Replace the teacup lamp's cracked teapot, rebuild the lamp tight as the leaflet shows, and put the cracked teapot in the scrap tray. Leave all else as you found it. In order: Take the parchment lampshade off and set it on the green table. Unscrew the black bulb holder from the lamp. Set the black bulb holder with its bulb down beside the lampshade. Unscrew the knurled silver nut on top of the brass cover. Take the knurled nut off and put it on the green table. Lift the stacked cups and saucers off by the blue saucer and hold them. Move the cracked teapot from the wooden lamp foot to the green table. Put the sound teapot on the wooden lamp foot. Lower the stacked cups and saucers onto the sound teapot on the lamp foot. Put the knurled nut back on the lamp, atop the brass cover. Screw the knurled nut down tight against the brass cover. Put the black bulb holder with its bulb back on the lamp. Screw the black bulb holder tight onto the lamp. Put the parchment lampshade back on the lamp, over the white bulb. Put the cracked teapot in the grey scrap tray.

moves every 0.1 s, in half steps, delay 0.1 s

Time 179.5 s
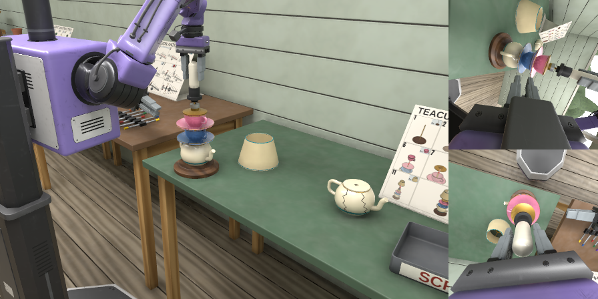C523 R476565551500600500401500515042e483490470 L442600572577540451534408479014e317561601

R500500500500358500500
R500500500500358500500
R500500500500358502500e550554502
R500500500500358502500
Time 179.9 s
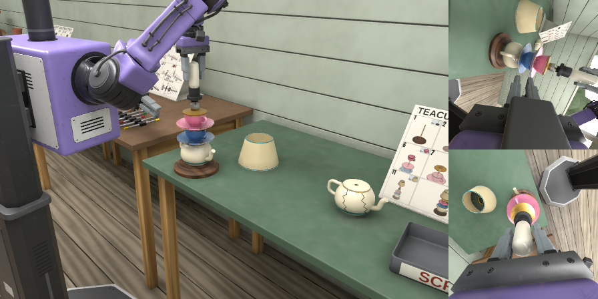C523 R476565551500600500427500432042e493499470 L442600572577540451533408479014e317561601

R500500500500356500500
R500500500500356500500e538550506
R500500500500358500500
R500500500500358500500
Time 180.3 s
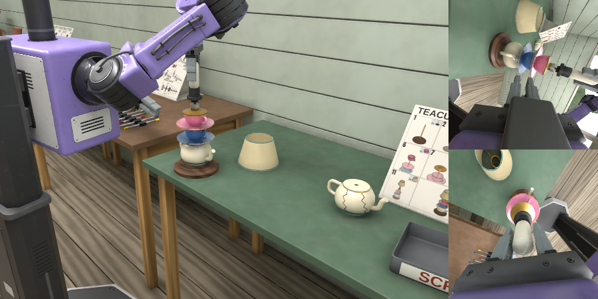C523 R476565551500600500518500402042e500508471 L442600572577540451533408479014e317561601

R500502500500358500500e525548507
R500502498500358500500
R500500500500358502500
R500500500500358502500e521550511
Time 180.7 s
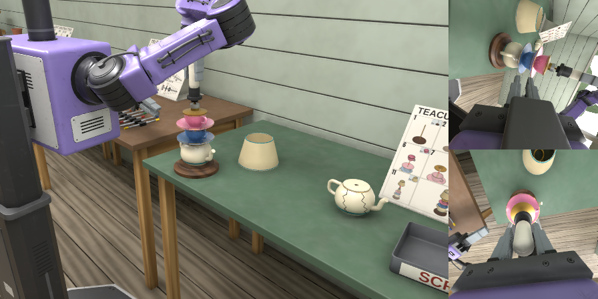C523 R476565551500600500582500443042e505516472 L442600572577540451534408479014e317561601

R500500500500356502500
R500502500502356500500
R500500500502358500500e513546512
R500500500500366500500
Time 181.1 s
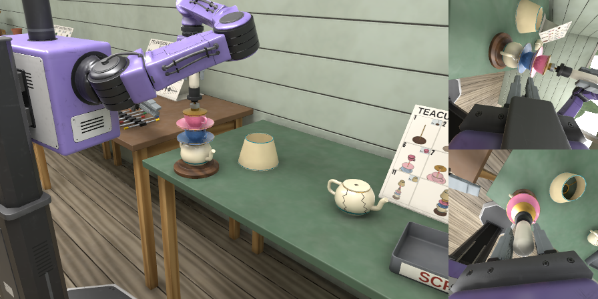C523 R476565551500600500596500529042e508525474 L442600572577540451534408479014e317561601

R500500500500408500500
R500500500500454500500
hold
hold
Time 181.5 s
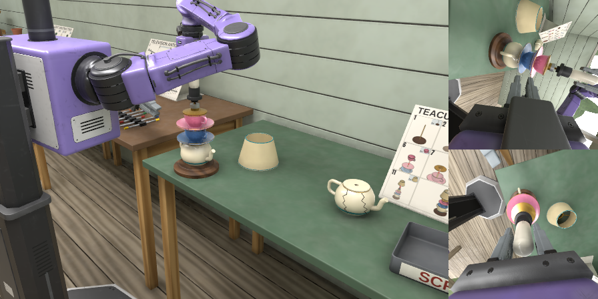C523 R476565551500600500576500565042e508528475 L442600572577540451533408479014e317561601

hold
R500500500500500500485
hold
hold
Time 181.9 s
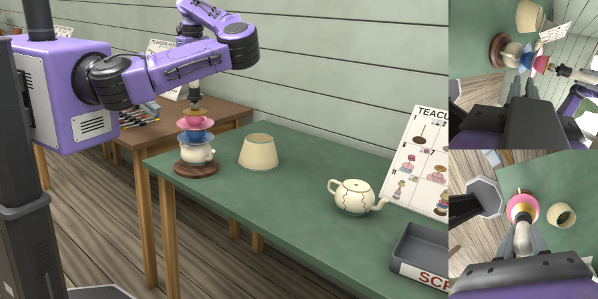C523 R476565551500600500576500566031e508528476 L442600572577540451534408479014e317561601

hold
R500500500500510500500
R500500500500550500500
R498500500500598500500e495474489
R498500500500630500500
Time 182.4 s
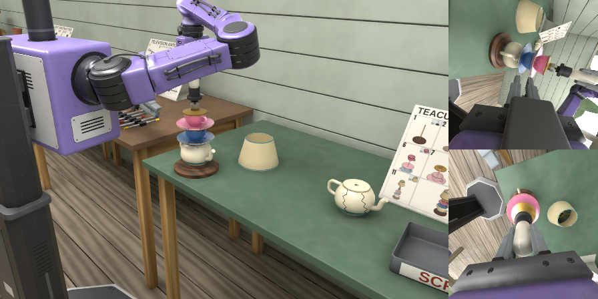C523 R476565551500600500586500551031e508526475 L442600572577540451533408479014e317561601

R498500500500640500500
R498500500500642500500e485456488
R498500500500642500500
R498500500498644500500
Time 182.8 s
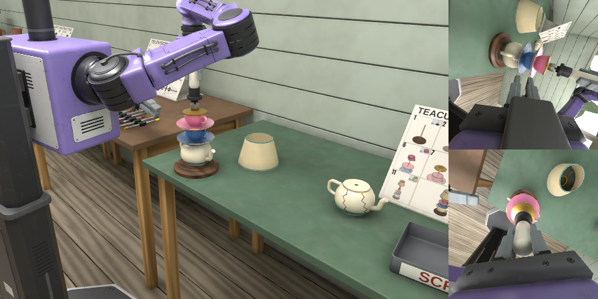C523 R476565551500600500595500467031e505518472 L442600572577540451533408479014e317561601

R498500500498644500500e479454491
R498500498500644500500
R498500498500642500500
R498500500498642500500e473452493
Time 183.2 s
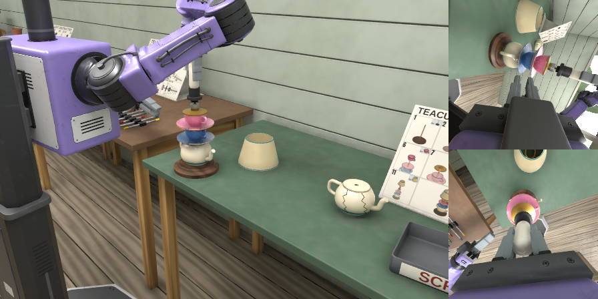C523 R477565551500600501533501406031e501510470 L442600572577540451533408479014e317561601

R498500500498642500500
R498500500498644500500
R498502500500644500500e460450495
R498502500500644500500
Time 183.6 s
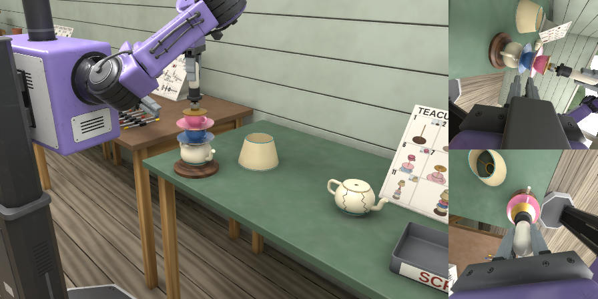C523 R477565551500600500447500415031e495500470 L442600572577540451533408479014e317561601

R498502500498642500500
R498502500498642500500e447450502
R498502498498642500500
R498502498498644500500
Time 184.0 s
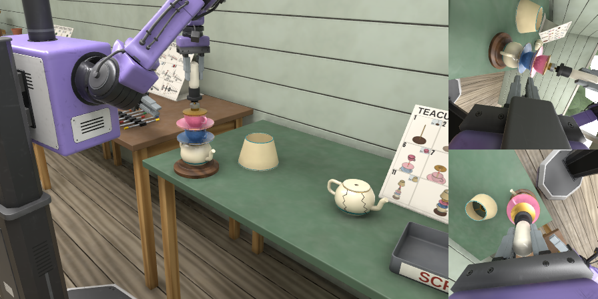C523 R476565551500600500401500488031e486491470 L442600572577540451533408479014e317562601

R498502498498644500500e432452510
R498502500498644500500
R498502500498642500500
R498502500498642500500e419464519
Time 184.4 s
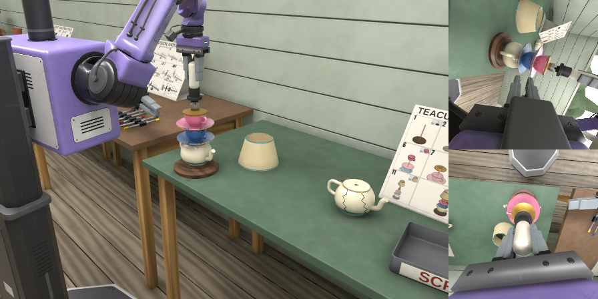C523 R476565551500600500429500571031e473483472 L442600572577540451533408479014e317561601

R498502498498642500500
R498502498498642500500
R498502498498642500500e414480526
R498502498498642498500
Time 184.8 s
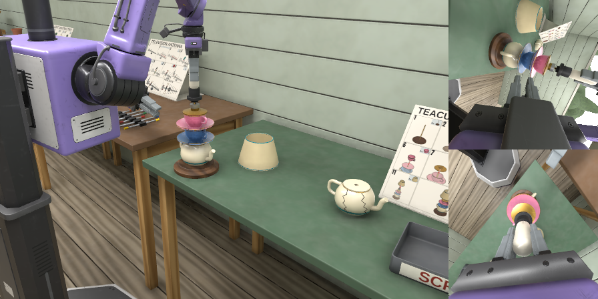C523 R476565551499600500511500599031e458478476 L442600572577540451533408479014e317561601

R500502498498634498500
R500500498498594498500
hold
hold
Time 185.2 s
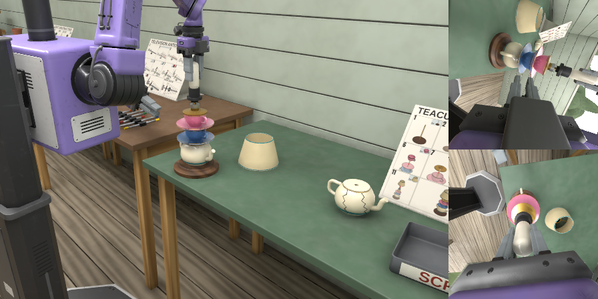C523 R476565551499600501574500567031e447477480 L442600572577539451533408479014e317561601

R500500498498502500500
hold
hold
R498500498498500500511
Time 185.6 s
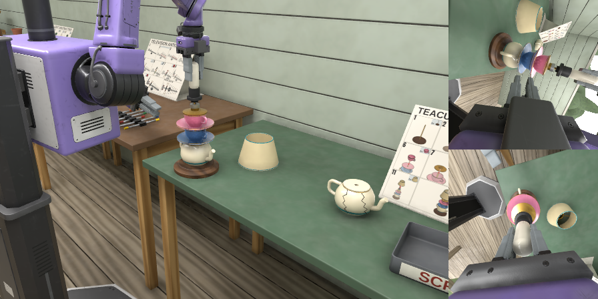C523 R476565551499600501576500565031e446477480 L442600572577540451533408479014e317561601

hold
hold
R500500500
R500500500500492500500
R500500500500450500500e534500488
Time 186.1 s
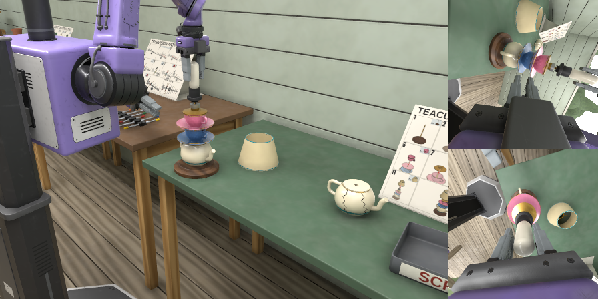C523 R476565551500600500576500565042e446477480 L442600572577540451533408479014e317561601

R500500500500402500500
R502500500500370500500
R502500500500360500500e586514472
R500500500500358500500
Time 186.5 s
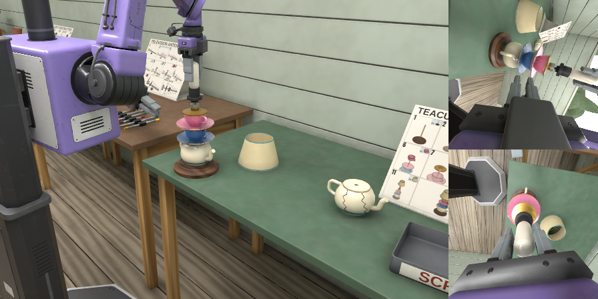C523 R476566551500600500526500597042e458478476 L442600572577540451533408479014e317561601

R500500500502356500500
R500500500500356500500e585532478
R500500500500358502500
R500500500500358502500
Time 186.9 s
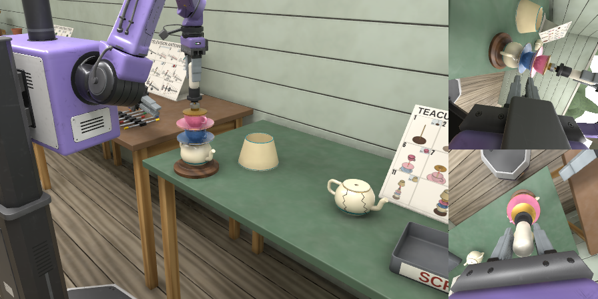C523 R476566551500600500440500580042e474484472 L442600572578540451533408479014e317561601

R502500500500358500500e574546489
R500500500500358500500
R500500500500358500500
R500500500500358500500e559552497
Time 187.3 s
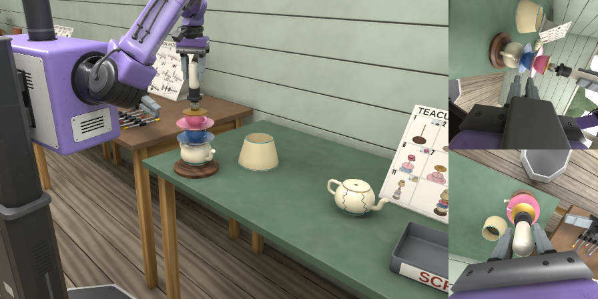C523 R476565551500600500400500504042e486492470 L442600572577540451534408479014e317561601

R500500500500358500500
R500500500500358500500
R500500500500358502500e546554503
R500500500500358502500
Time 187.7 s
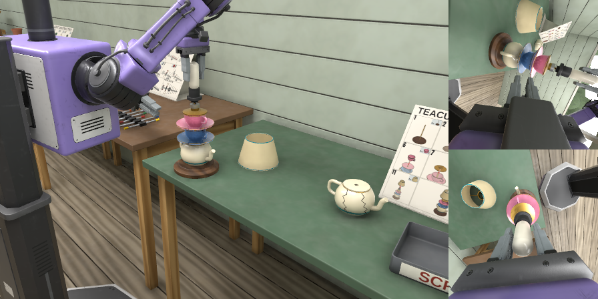C523 R476565551500600500435500424042e496501470 L442600572577540451534408479014e317561601

R500502500500358500500
R500502500500358500500e532550506
R500500500500356500500
R500500500500356500500
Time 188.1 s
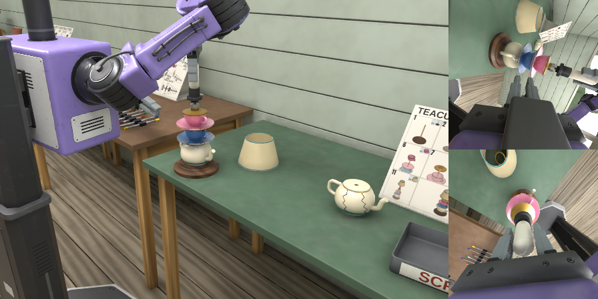C523 R476566551500600500518500402042e502511471 L442600572577540451534408479014e317561601

R500500500502358500500e525550509
R498500500500358502500
R500500498500358502500
R500500500500356500500e517546510
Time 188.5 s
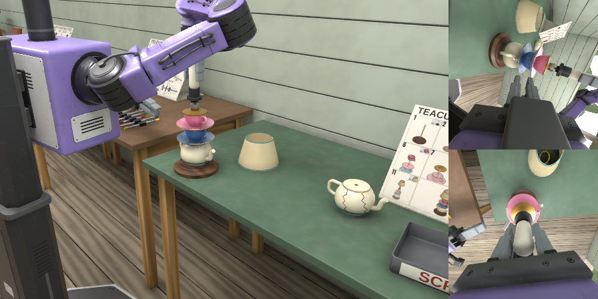C523 R476565551500600500588500453042e506519473 L442600572577540451533408479014e317561601

R500500500502358500500
R500500500500358500500
R500500500500366500500e511544513
R500500500500406500500
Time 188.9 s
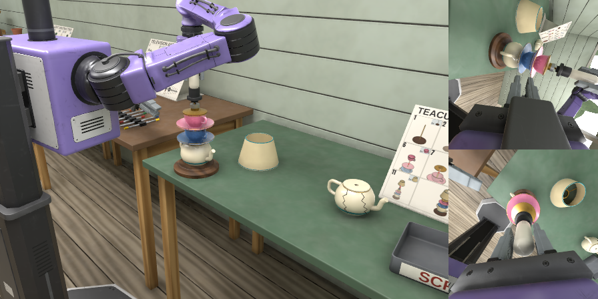C523 R476565551500600500592500539042e508527475 L442600572577540451534408479014e317561601

hold
R500500500500488500500
hold
hold
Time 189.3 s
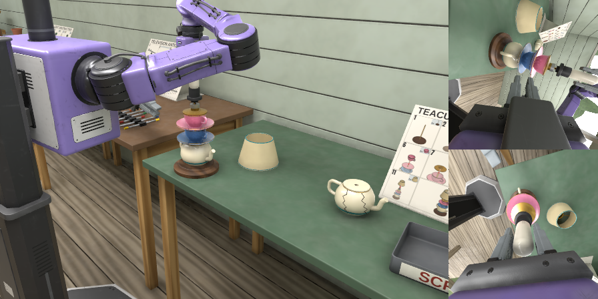C523 R476565551500600500576500565042e509529476 L442600572577540451533408479014e317561601

R500500500500500500485
hold
hold
hold
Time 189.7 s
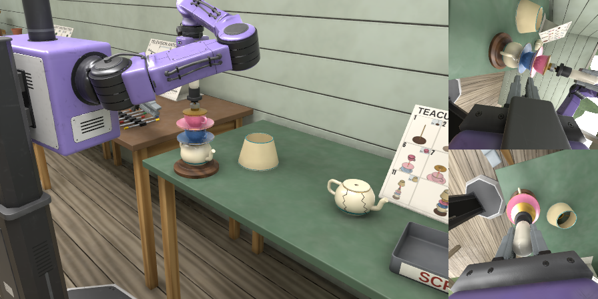C523 R476565551500600500576500565031e509529476 L442600572577540451533408479014e317561601

R500500500500508500500
R500500500500550500500
R500500500500598500500
R498500498500630500500e491462487
R498500498500640500500
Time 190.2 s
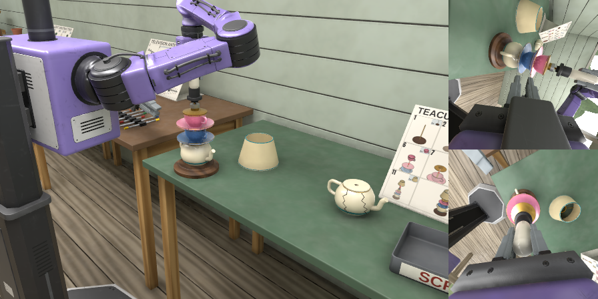C523 R476566551500600500594500533031e507524474 L442600572577540451533408479014e317561601

R498500500500642500500
R498500498500644500500e483454490
R498500498498644500500
R498500500498642500500
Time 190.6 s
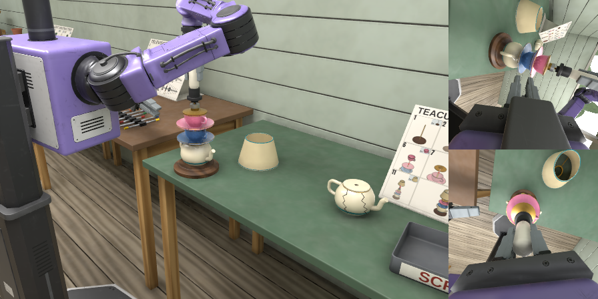C523 R477566551500600501585500447031e505516472 L442600572577540451533408479014e317561601

R498500498498642500500e477454493
R498500498500644500500
R498500498498644500500
R498500500498642500500e468452496
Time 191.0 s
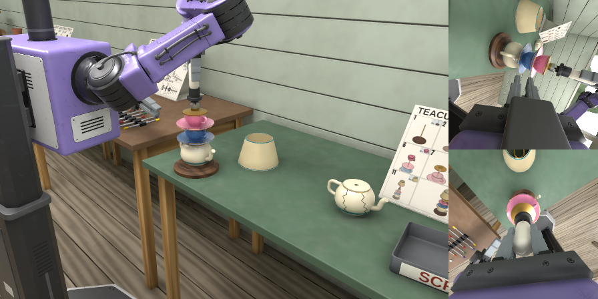C523 R477566551500600500511500401031e500507470 L442600572577540451533408479014e317561601

R498500500498642500500
R498500500500642500500
R498502500500644500500e458450497
R498502500498644500500
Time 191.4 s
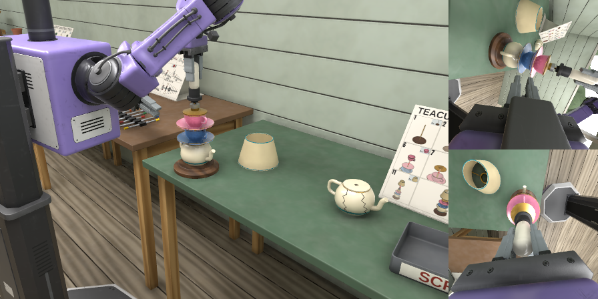C523 R477566551500600500430500429031e493498469 L442600572577540451534408479014e317561601

R498502500498644500500
R498502500498642500500e443450503
R498502500498642500500
R498502500498642500500
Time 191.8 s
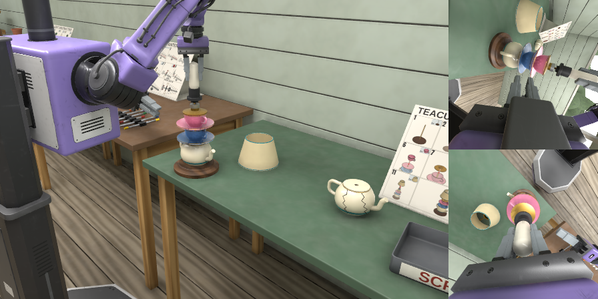C523 R476566551500600500402500522031e483489470 L442600572577540451533408479014e317561601

R498502500498644500500e428456512
R498502500498644500500
R498502500500642500500
R498502498500642500500e417468520
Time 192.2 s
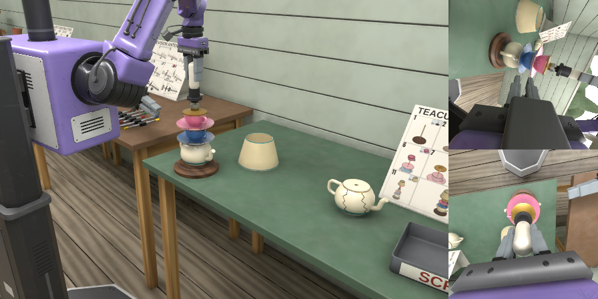C523 R476566551500600500447500585031e469482473 L442600572577540451533408479014e317561601

R500502498498642500500
R500502500498642500500
R500502498498642498500e414486530
R500502498498634498500
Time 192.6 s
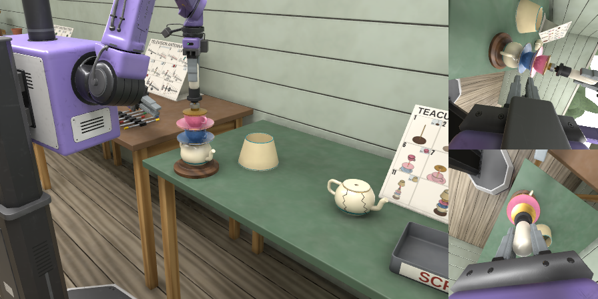C523 R476566551499600500533500595031e454478477 L442600572577540451533408479014e317561601

R500500498498594498500
hold
hold
hold
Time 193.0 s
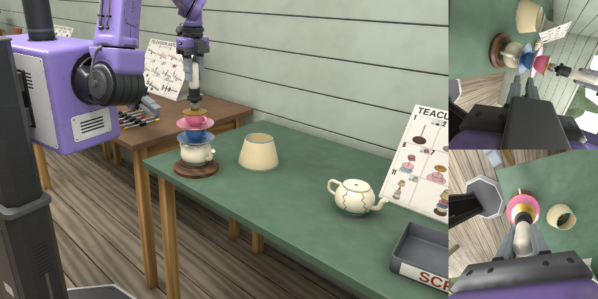C523 R476566551500600501576500565031e447477479 L442600572577540451533408479014e317561601

R500500498498500500500
R500500498498500500511
hold
hold
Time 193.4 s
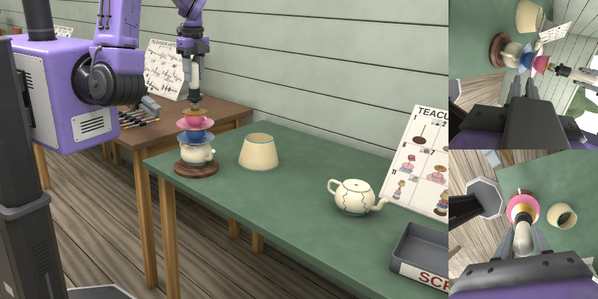C523 R476566551499600500576500565042e447477480 L442600572577540451533408479014e317561601

hold
R498500500500492500500
R498500500500450500500
R500500500500404500500e557504479
R500500500500372500500
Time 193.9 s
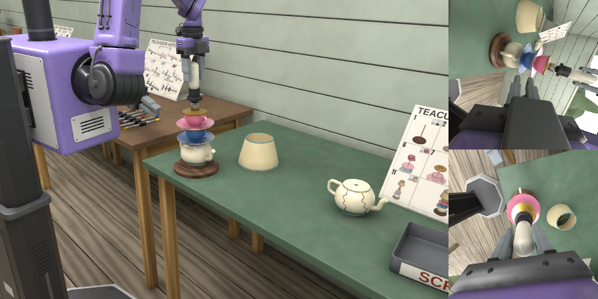C523 R476566551500600500563500577042e451477478 L442600572577539451533408479014e317561601

R502500500500360500500
R500500500500358500500e588520474
R500500500500358500500
R500500500500358500500
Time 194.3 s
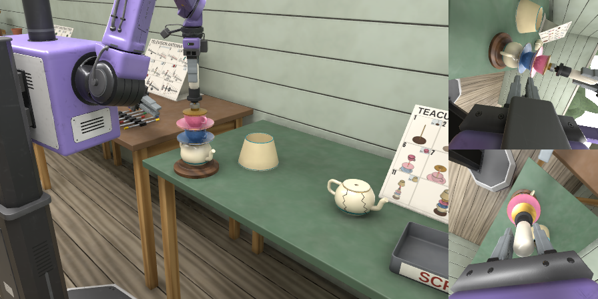C523 R476566551500600500482500598042e467481473 L442600572577540451533408479014e317561601

R502500500500358502500e581538483
R500500500500358502500
R500500500500360502500e576548489
R500500500500360500500
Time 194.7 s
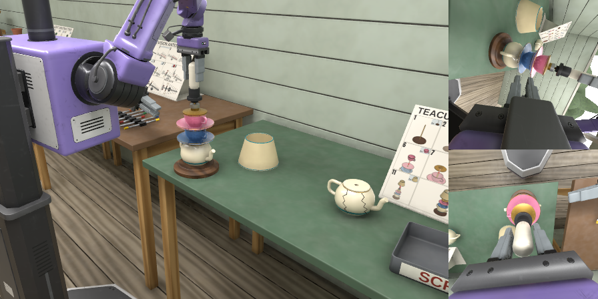C523 R476566551500600500407500538042e481488471 L442600572577540451534408479014e317561601

R500500500500360500500
R500500500502358500500e561552497
R500500500500358500500
R500500500500358500500
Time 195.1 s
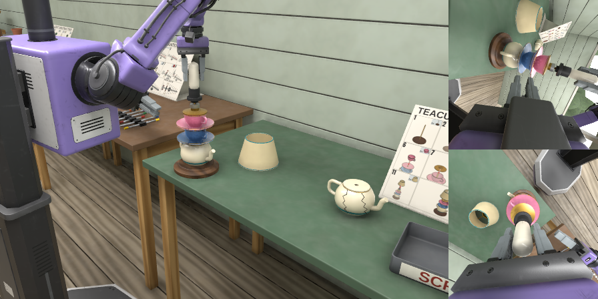C523 R476566551500600500408500462042e492497470 L442600572577540451533408479014e317561601

R500500500500360500500e544554503
R500500500500360502500
R500502500500358500500
R500500500500358500500
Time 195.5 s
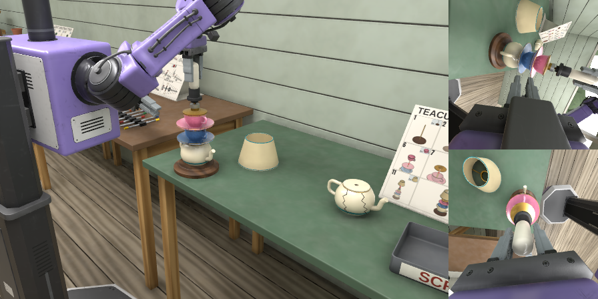C523 R476566551500600500471500404042e499506470 L442600572577540451534408479014e317561601

R500500500500358500500e531550508
R500500500500358500500
R500502500500358502500
R500502500500358502500
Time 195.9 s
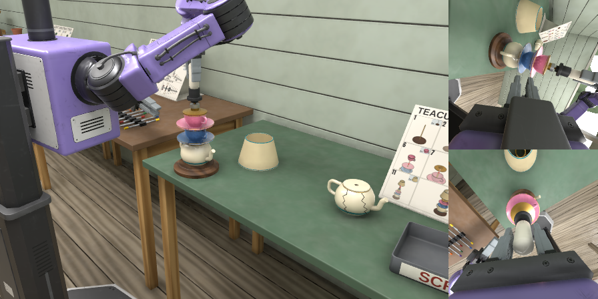C523 R476566551500600500566500425042e504515472 L442600572577540451533408479014e317561601

R500500500500360502500e519548508
R500500500502360500500
R500500500502358500500
R500500500500358500500e515548512
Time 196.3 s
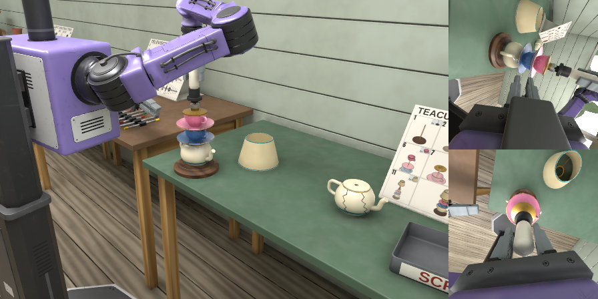C523 R476566551500600500600500492042e507523474 L442600572577540451534408479014e317561601

R500500498500358500500
R500500500500358500500
R500500500500366500500
R500500500500408500500e505534511
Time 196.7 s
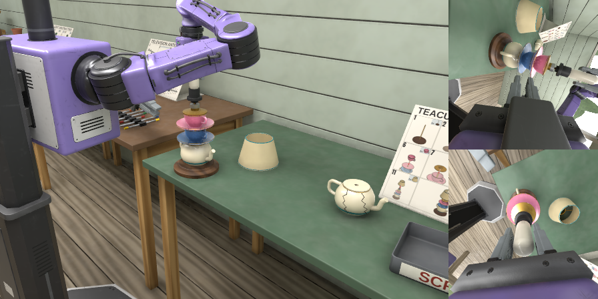C523 R476566551500600500561500579042e509531476 L442600572577540451533408479014e317561601

R500500500500456500500
R500500500500488500500
hold
hold
